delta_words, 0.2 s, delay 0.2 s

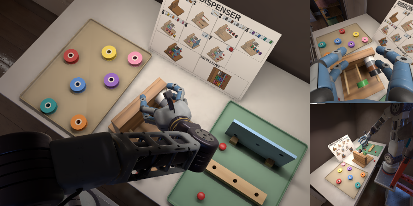R 3 839 353, -33 58 74, 91 -1 42, 65, tips 19 -41 146, 18 41 146, -18 41 146, -18 -41 146. Base. Camera 1124, -1 93 37, 100 1 0

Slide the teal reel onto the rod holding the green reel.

R left 94 down 12 away 44 tipnear 14 cw 11 tipleft 1 open 1t500499500i500500500m500500500r500499500
